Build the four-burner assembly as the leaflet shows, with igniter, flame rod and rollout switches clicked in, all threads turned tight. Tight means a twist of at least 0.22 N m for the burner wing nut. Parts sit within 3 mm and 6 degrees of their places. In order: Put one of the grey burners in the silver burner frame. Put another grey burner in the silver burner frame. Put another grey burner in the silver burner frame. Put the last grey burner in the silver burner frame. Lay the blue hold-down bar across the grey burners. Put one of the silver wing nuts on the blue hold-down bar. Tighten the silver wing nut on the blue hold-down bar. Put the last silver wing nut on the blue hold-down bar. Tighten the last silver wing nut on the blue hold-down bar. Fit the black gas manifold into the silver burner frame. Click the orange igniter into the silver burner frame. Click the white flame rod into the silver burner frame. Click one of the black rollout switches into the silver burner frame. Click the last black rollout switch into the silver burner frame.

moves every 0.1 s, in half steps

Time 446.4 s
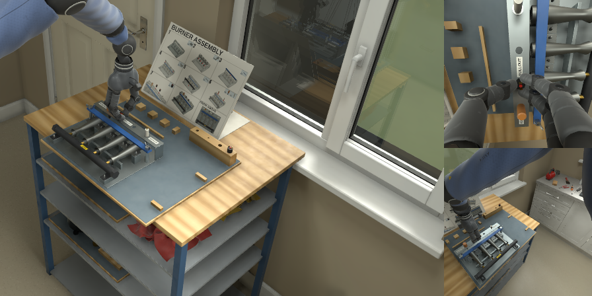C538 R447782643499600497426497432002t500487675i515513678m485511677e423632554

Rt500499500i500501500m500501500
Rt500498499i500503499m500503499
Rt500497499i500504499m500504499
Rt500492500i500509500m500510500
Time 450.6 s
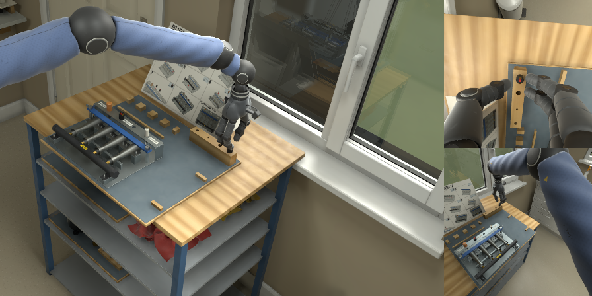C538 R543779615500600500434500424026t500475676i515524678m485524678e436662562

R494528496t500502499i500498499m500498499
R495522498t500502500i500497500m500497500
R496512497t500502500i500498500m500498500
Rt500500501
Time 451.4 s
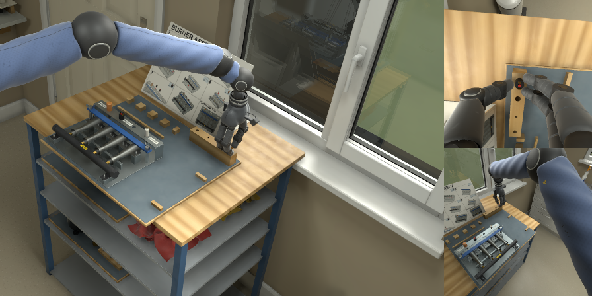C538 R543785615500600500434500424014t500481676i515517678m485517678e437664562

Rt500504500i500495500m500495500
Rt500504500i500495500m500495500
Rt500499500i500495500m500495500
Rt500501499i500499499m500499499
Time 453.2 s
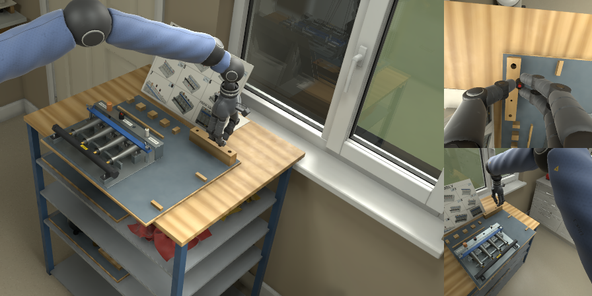C538 R532778617501600500435500424006t500484676i515513678m485513678e433652557

R379480518499498503500
R373480519499498503500
R373482519499498503500
R374482521497498504500
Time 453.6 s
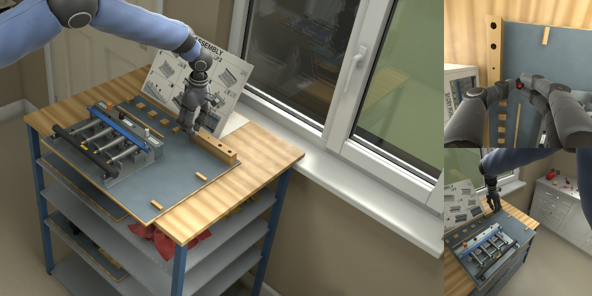C538 R510775621501600499436500423006t500484676i515513678m485513678e427637550

R374482521497498504500
R376480520499498503500
R379482518499498503500
R394484515499498503500
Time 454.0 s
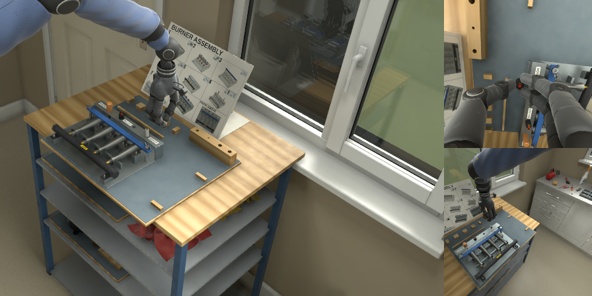C538 R480771626500600498437499422006t500484676i515513678m485513678e421627545

R411492514499498503500
R419510512
R425524511499498503500
R444528508
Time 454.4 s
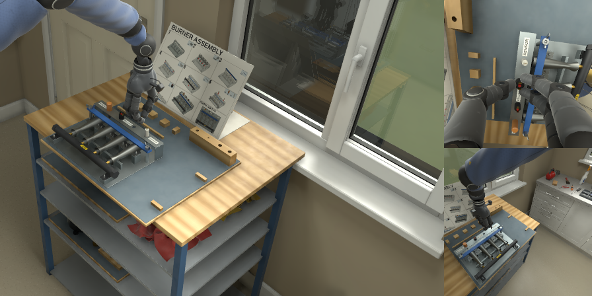C538 R462773630499600498438498421006t500484676i515513678m485513678e419625544

R466524504
R482512500
hold
hold
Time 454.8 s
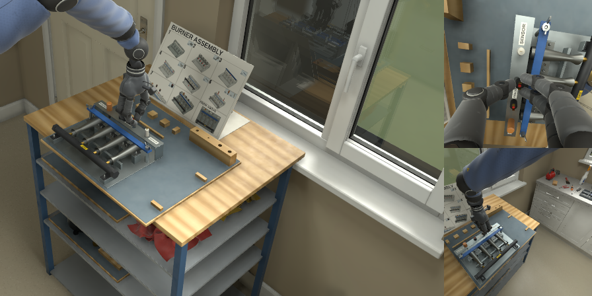C538 R458777631499600498439497421006t500484676i515513678m485513678e420626545

hold
hold
R499498498
hold
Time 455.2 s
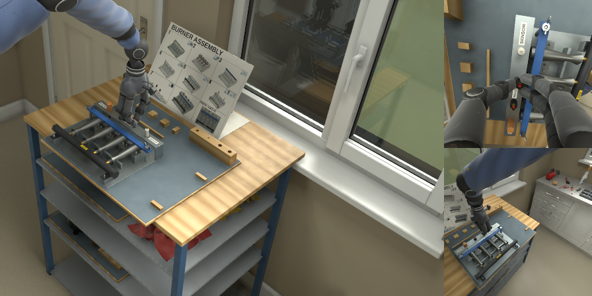C538 R458777631499600498439497421006t500484676i515513678m485513678e421627545

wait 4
R498496496
hold
hold
R499496498
hold
hold
R501502502502498499500
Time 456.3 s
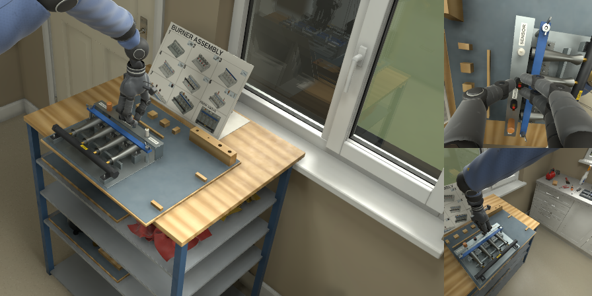C538 R458777631499600498439497421006t500484676i515513678m485513678e421627545

R503508505504496498500
R502510504504496498500
R498508501
R497506499
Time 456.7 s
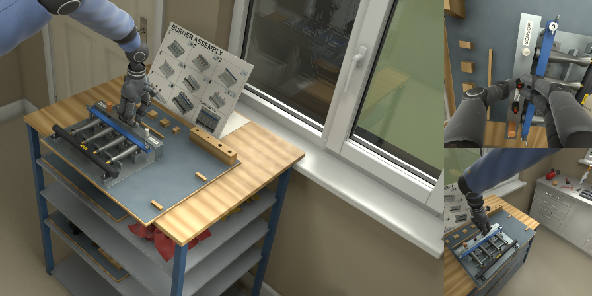C538 R459780632500600499440499420006t500484676i515513678m485513678e422628545

R497506499
hold
R498498496
hold
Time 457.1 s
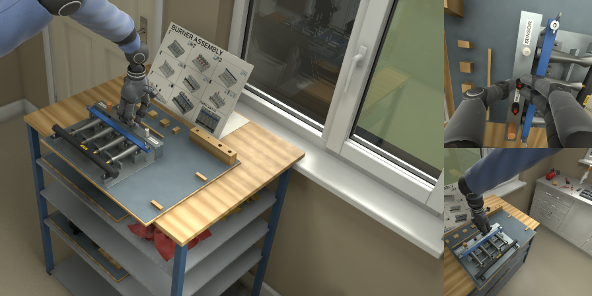C538 R459781632500600499440499420006t500485676i515513678m485513678e422629546

hold
R499498498t500510496i500493497m500492497
R499502498t500516493i500488495m500487495
R499506498t500518492i500487495m500486494
R498510496m500485494
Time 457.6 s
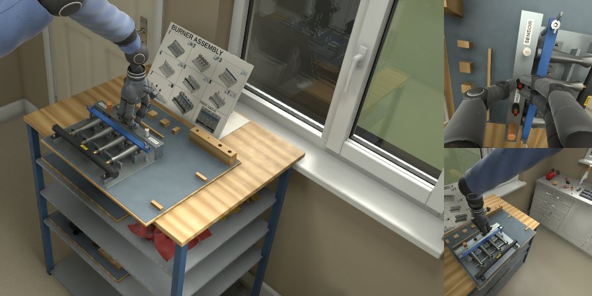C538 R459781632500600500440499420004t500486675i515512677m485513677e423629546

R498514496
R498518496
R498518496
hold
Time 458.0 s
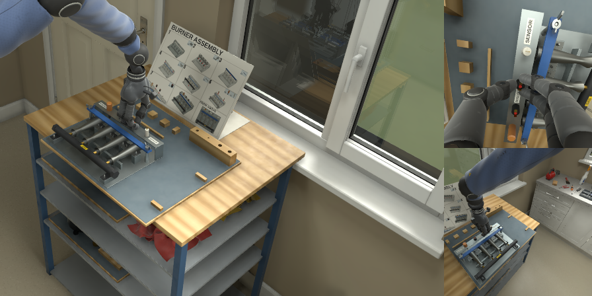C538 R459782632500600500440500420003t500487675i515511677m485513677e423630546

hold
R498524496t500524488i500482492m500480492
R498530496t500526487i500480491m500478491
R497530495t500525486m500478490
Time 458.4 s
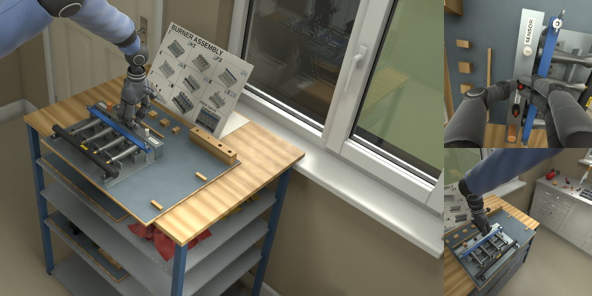C538 R459782632500600500440500420002t500487674i515511676m485513677e423631547

R499526494
R499514494
R497500495t500525487
R497494495
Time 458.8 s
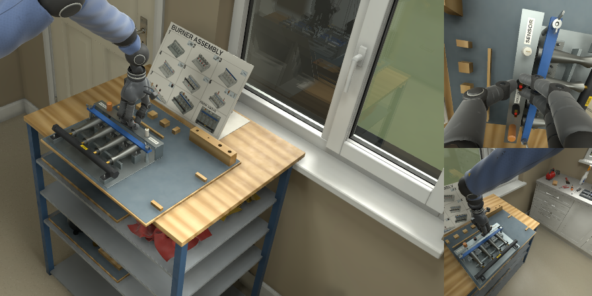C538 R459782632499600499440499420002t500487674i515511676m485513677e423630546

R497490495
hold
hold
R498494496t500520490i500485493m500483493
Rt500507497i500495498m500494498
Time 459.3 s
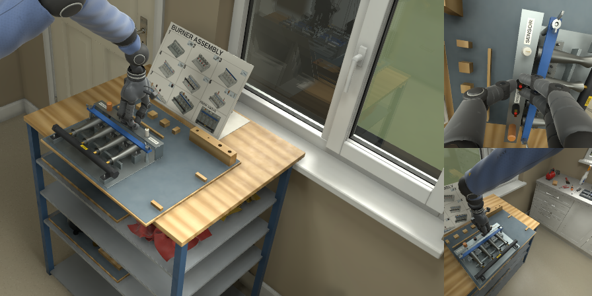C538 R459782632499600499440499420003t500487675i515511677m485513677e423630546

Rt500499500i500501500m500501500
R498496496t500498500i500502500m500502500
Rt500497500i500503500m500503500
Rt500497500i500504500m500504500
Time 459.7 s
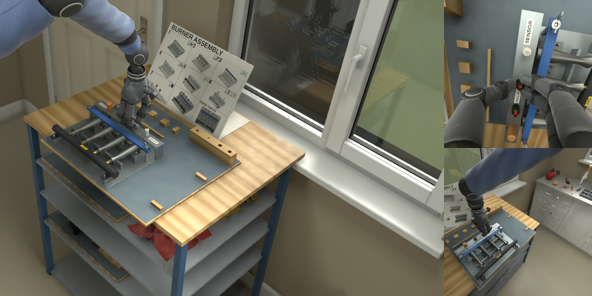C538 R459782632500600500440499420009t500483675i515513677m485516678e423630546

R498492496t500491501i500512501m500508500
R498478496t500493501i500513501m500509500
R496458497i500508501m500506500
R489438496t500490500i500510500m500510500
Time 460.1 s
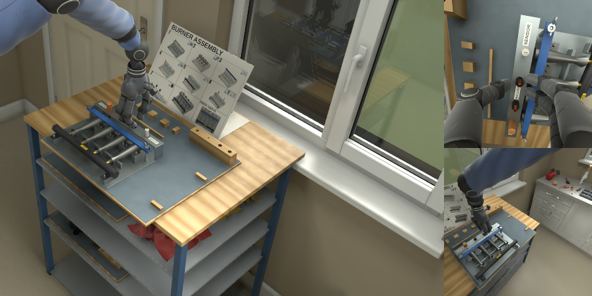C538 R459776632500600500440499420026t500476676i515524678m485525678e421627544

R479422495t500483500i500516500m500516500e472464489
R460412491t500476500i500523500m500522500e465454479
R442408487t500474500i500526500m500526500e466454468
R436414485t500473500i500527500m500527500e489478452
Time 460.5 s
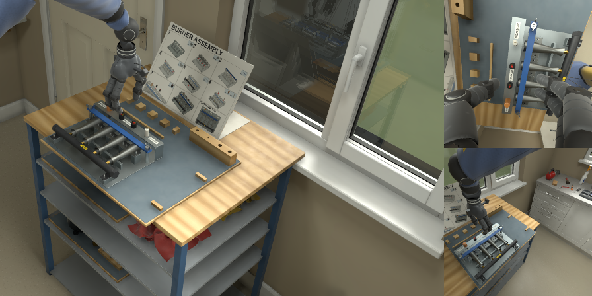C538 R449758630500600500440500420079t500448676i515550678m485550678e413617538

R444426486t500473500i500527500m500528500e510500448
R461448488t500472500i500527500m500527500e520516461
R474466493t500477500i500523499m500522500e513512482
R485484496t500487500i500514499e506506499
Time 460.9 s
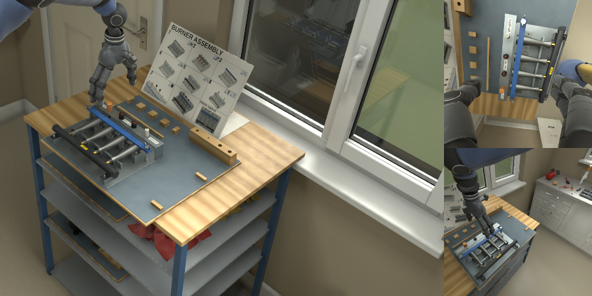C538 R442749628500600500440500420144t500415677i515582678m485582678e415616528

Rt500494500e503504505
R496496497500500500500
Rt500499500
hold
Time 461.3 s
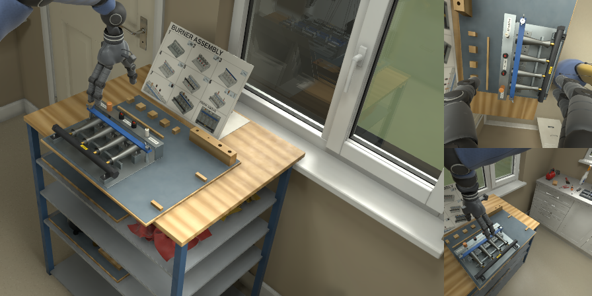C538 R442748628500600500440500420150t500412677i515585678m485585678e414616527

Rt500501500
R497498499
hold
hold
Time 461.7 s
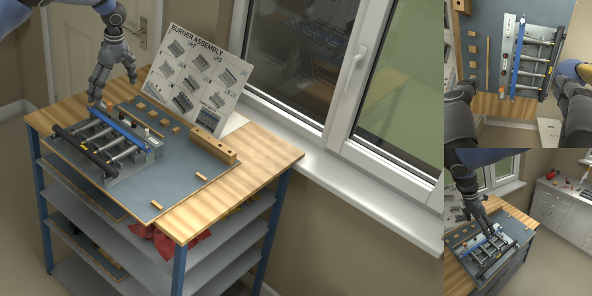C538 R442748629500600500440500420149t500413677i515585678m485585678e415616527

hold
hold
hold
hold
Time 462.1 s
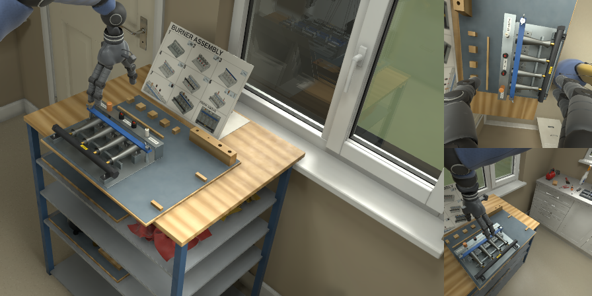C538 R442748628500600500440500420149t500413677i515585678m485585678e415616527

hold
hold
hold
hold
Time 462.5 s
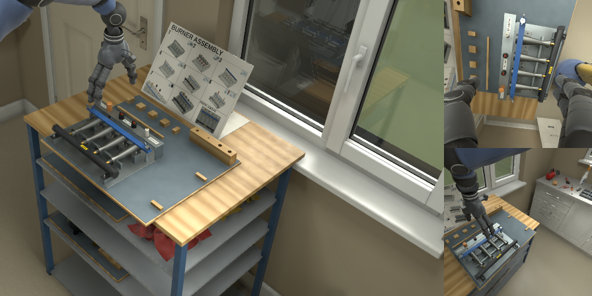C538 R442748629500600500440500420149t500413677i515585678m485585678e415616527

done
